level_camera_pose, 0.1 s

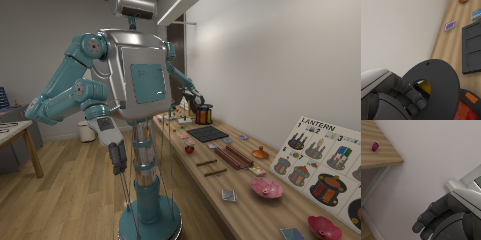R -183 257 400, 0 100 0, 60 0 -80, 30, tips 15 25 124, 21 69 125, 4 70 126. L 151 334 1474, 0 100 0, -91 0 40, 42, tips 16 -19 124, 21 -75 125, 5 -77 125. Base. Camera 499, -1 31 95, 100 3 0
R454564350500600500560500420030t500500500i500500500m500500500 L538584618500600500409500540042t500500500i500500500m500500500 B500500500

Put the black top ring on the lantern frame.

L538584618502600500409502542027t502474493i500518496m500510498
